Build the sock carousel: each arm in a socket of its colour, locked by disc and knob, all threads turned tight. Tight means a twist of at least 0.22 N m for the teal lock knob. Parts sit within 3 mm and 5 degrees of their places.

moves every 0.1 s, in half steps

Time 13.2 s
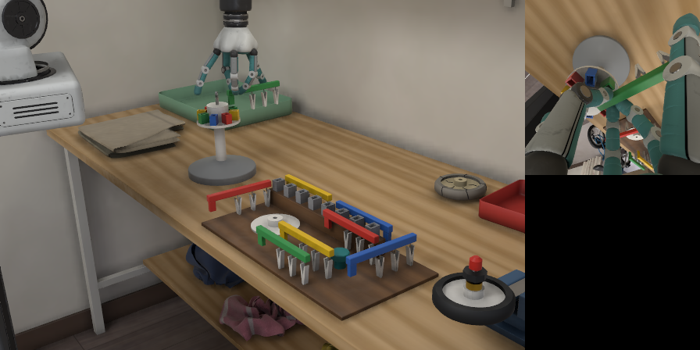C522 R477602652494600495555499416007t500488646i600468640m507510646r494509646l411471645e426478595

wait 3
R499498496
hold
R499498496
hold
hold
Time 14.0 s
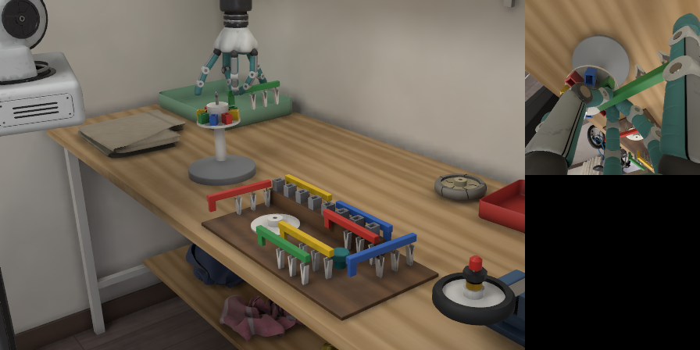C522 R477602652494600495555499416007t500488646i600468640m507510646r494509646l411471645e426477595

R499498497502500501500
R499500497504498501500
R501502498504494501500t501522485m493480487r507482487
R499506497
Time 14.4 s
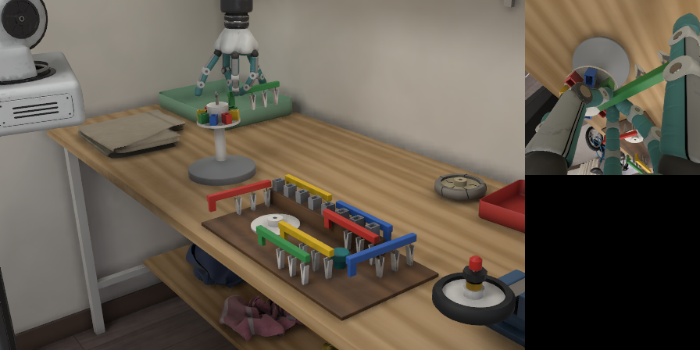C522 R478603652494600497557501418007t500488646i600468640m507509646r494509646l411471645e427477595

R499510497
R499510497
R499508497
R499508497
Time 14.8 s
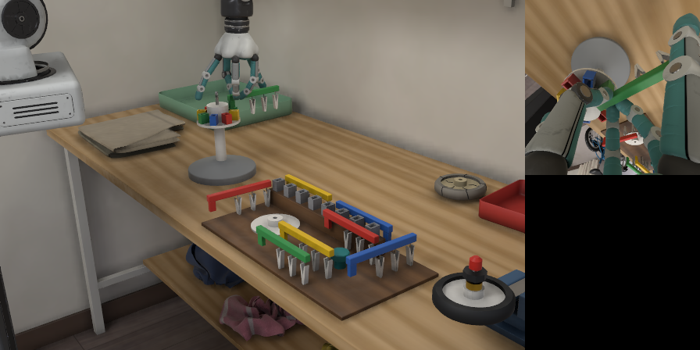C522 R478606652494600497557501418007t500487646i600468640m507509646r494509645l411471645e428479595

R499510497
R499510497
R499508497
R499508497
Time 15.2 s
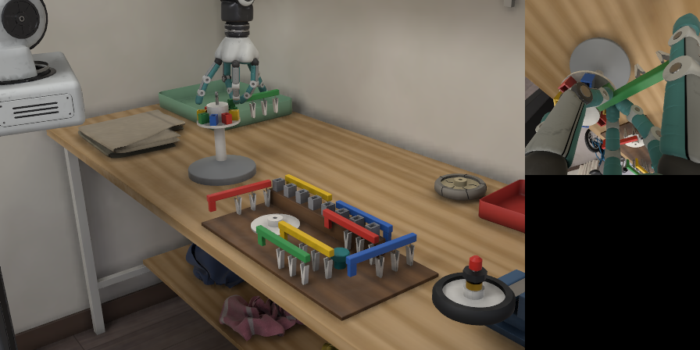C522 R478608652494600497557501418007t500487646i600468640m507509646r494509645l411471645e428480596

R499508497
R499506497
hold
hold
Rt501521487m492484489r507485490
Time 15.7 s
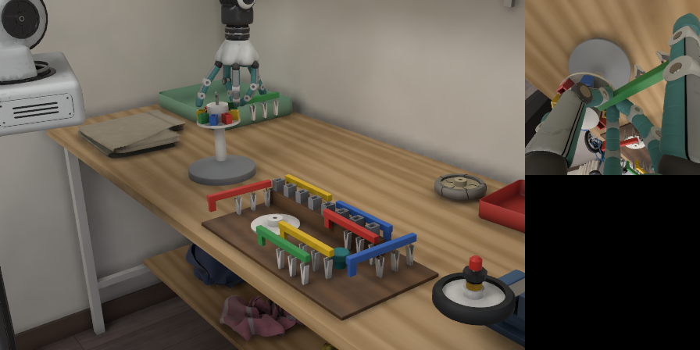C522 R477610652494600497557501418007t500487646i600468640m507509646r494509645l411471645e429481597

R499498497t500510495m497492496r502492496
Rt500500499m501500500r499500500
Rt500500499
R499498497t500500499m501500499r500501499
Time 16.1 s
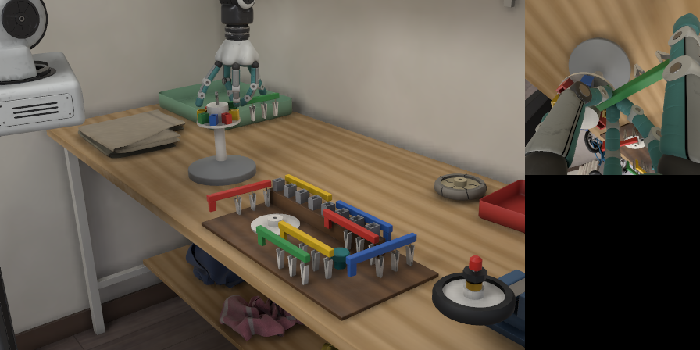C522 R478610652494600497557501418011t500485646i600468640m508511646r493510646l411471645e429481597

R499494497t500500499m501500499r499500499
R500482494t500499500m501501500r499501500
R500470487t500498500m502502500r498502500
R505456464500506500500t500498500r498502500
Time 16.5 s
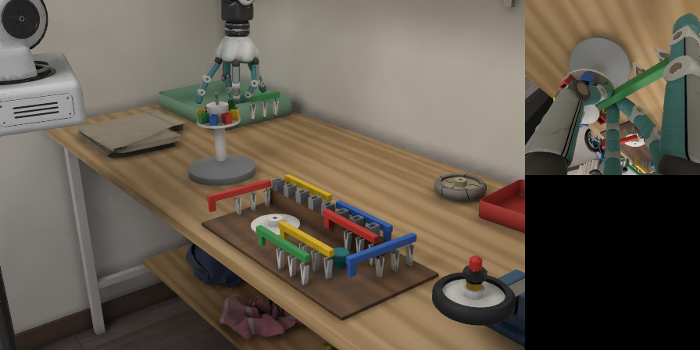C522 R478606651494600497557501418014t500484646i600468640m509512646r492512646l411471645e428479595

R513450435500514500500t500498499
R521462404500526500500t500499499i503499498m501501500l494498497
R523478383500534500500t500499500i506498495m501501500r499501501l487495492
R525492376498542499500t500500501i508497493m501502501r499501501l487495492
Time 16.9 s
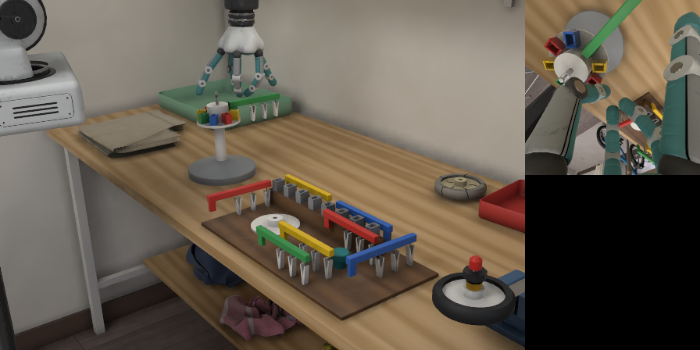C522 R482599632493600498542501409018t500482646i601467639m510513646r491513645l406470643e426470583

R525502376498548499500i506498495r499501501l487496492
R525510376497550501500i506498495l489497492
R525514376497554501500i505498496r499501500l490497493
R524516375498556499500i505498496l493498494
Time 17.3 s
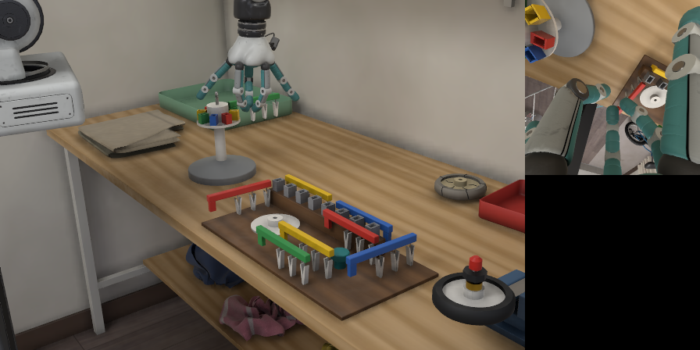C522 R488601605492600500504500400019t500482647i605466636m511514647r490514646l392465633e428467571

R523518377498556499500
R523522377498556499500i504499496l498499498
R525526378498556499500i504499496
R525528378498556499500
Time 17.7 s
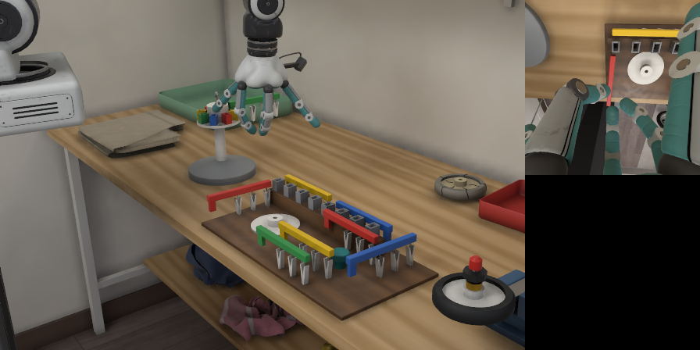C522 R493606579493600503462500408020t500482647i608465634m511514647r489515646l388464630e432467560

R524528380498552499500
R524532380496548499500
R524536382497544501500
R525542384497540501500
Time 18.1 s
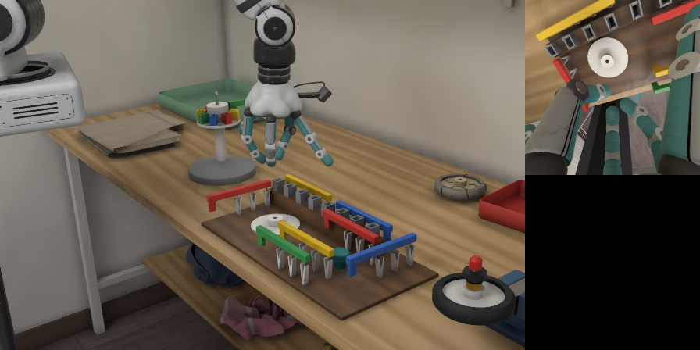C522 R499613553493600505430499428020t500482647i608465634m511514647r489515646l388464629e439471549

R524546386498534499500
R519550401498524499500
R514552423498514499500
R508544454
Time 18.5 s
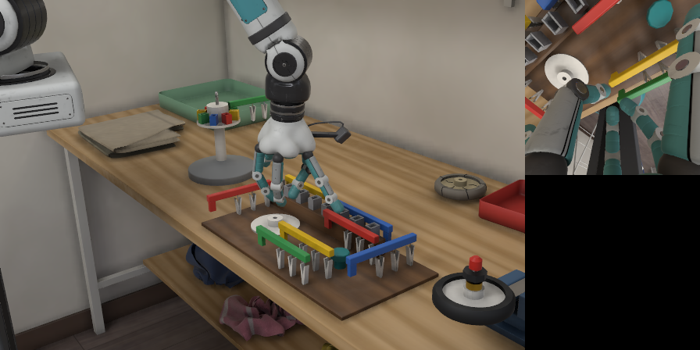C522 R503624531494600506418498443020t500482647i608465634m511514647r489515646l388464629e448479537

R504532480
R500516494
hold
hold
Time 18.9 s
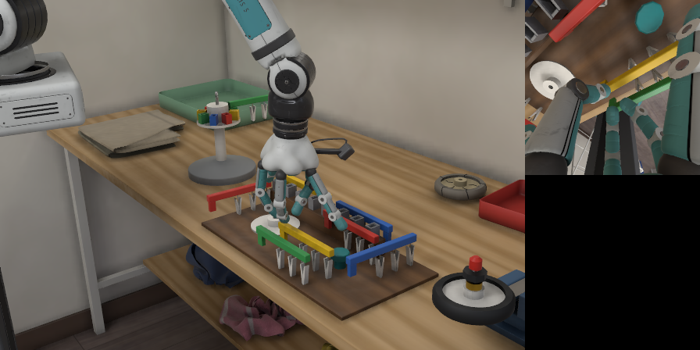C522 R504629528494600505418498443020t500482647i608465634m511514647r489515646l388464629e450483536

hold
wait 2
R499498502
R499498504
hold
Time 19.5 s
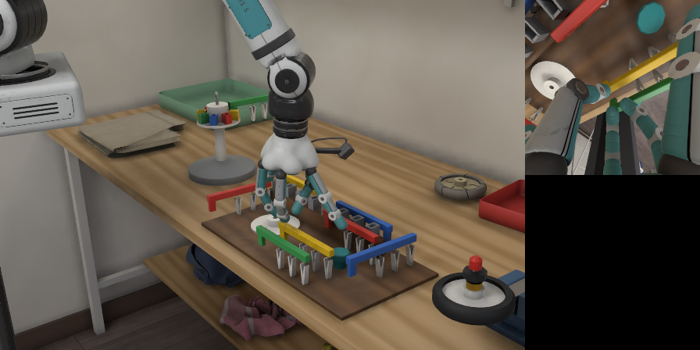C522 R504629529494600505418498443020t500482647i608465634m511514647r489515646l388464629e450483536

hold
hold
R498510499
R498520499501502498500
R498526499
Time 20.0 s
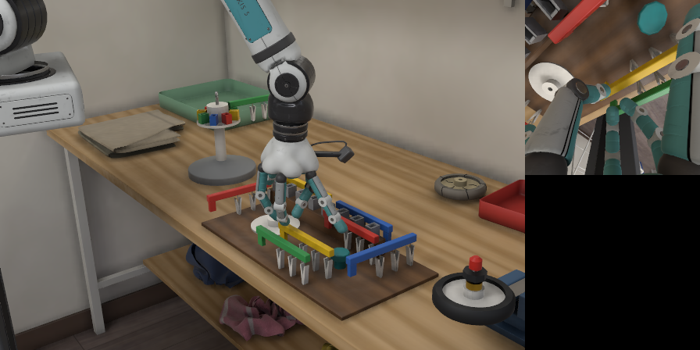C522 R504631529495600505417498444020t500482647i608465634m511514647r489515646l388464629e452484536

R498524499
R500520500
R501514503
R501506503
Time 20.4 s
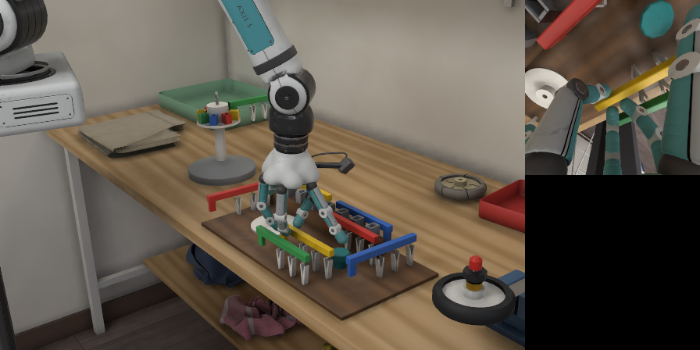C522 R504636529495600505417499444020t500482647i608465634m511514647r489515646l388464629e454487535

hold
hold
Rt500502500i505498495m499499500r500499500
R498500499t500505500m497496500r502497500
Rt500505500
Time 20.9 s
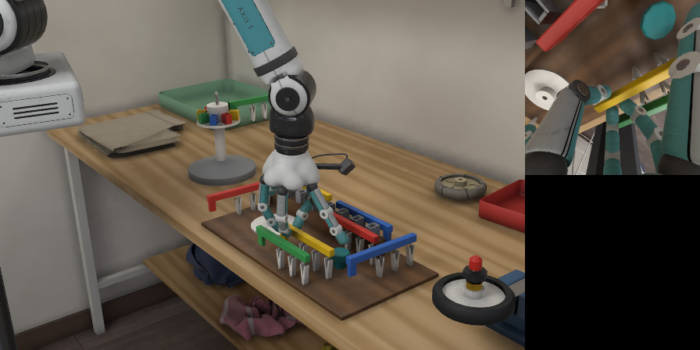C522 R505637529495600505417499444016t500485647i608465633m510513647r490513646l388464629e454488535

R498500499t500505500m497496500r503497500
R498500499t500502500r503496500
R498502499t500500499m500499499r502498500
Rt500510495i503499497m495492495r504494496l502501502
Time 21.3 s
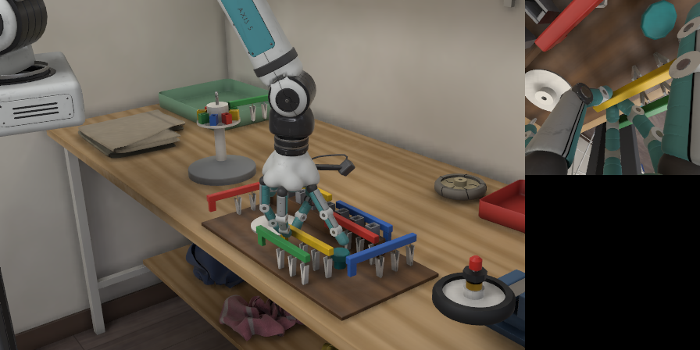C522 R504637529495600505417499444012t500486647i609465633m508511647r492511647l388464629e454488535

R499500502t500519488i501500500m491486490r508488491l506502505
R496486505t500525483i497501502m487482486r511483486
R490470511i495502504m488482486l506502505
R473450531500496500500i494502505l506502505
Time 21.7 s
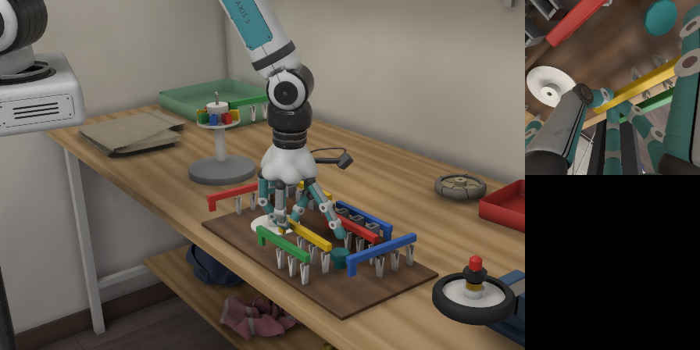C522 R503633531495600505417499444008t500489646i605466636m506511646r493510645l394466635e453486536

R457436555500490500500i494502505m489481487l506502505
R447432580500486500500i494502504l506502504
R443436597500482500500i497501502m490481487r509484488l506502504
R447444607500478500500l507502504
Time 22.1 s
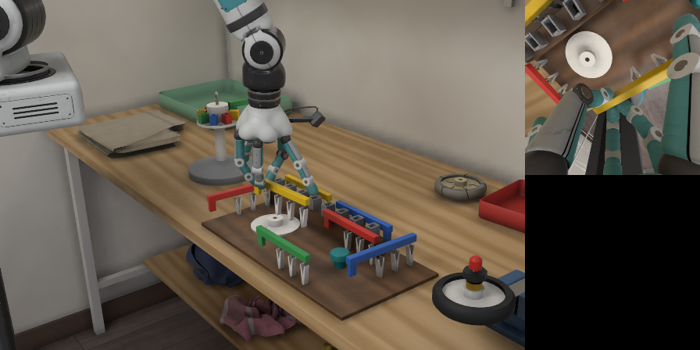C522 R492619549495600504425499434008t500488646i599468640m506510646r493510645l401468640e441472546

R449448612500474500500i497501502m490481486l507502504
R452452615502472501500l507502504
R458456617502472501500l506502503
R466460619502470501500
